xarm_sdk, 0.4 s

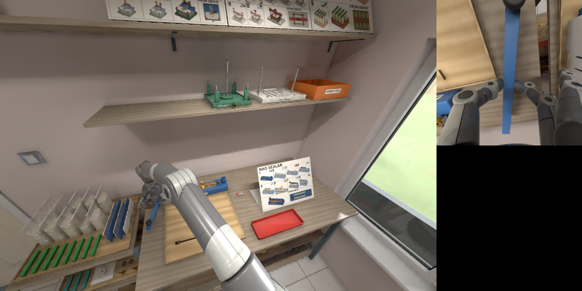R 714 334 78, 0 1 -100, 27 96 1, 15, tips 0 -22 175, 30 104 173, 0 17 177, -30 97 175. Base. Camera 26 131 886, 81 -25 -53, -29 -96 0
arm.set_servo_cartesian([713.7, 333.6, 77.9, 179.7, 0.1, 164.1])
arm.set_gripper_position(86)
arm.move_thumb(0.0, -21.7, 174.9)
arm.move_index(30.3, 103.7, 172.6)
arm.move_middle(0.0, 17.0, 176.6)
arm.move_ring(-30.3, 96.8, 175.3)
base.move(0.0, 0.0, 0.0)

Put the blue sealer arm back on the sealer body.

arm.set_servo_cartesian([713.8, 333.8, 88.7, 179.8, 0.0, 164.1])
arm.set_gripper_position(3)
arm.move_thumb(0.0, -0.2, 165.4)
arm.move_index(30.3, 101.5, 173.8)
arm.move_middle(0.0, -14.9, 160.9)
arm.move_ring(-30.3, 94.4, 176.1)
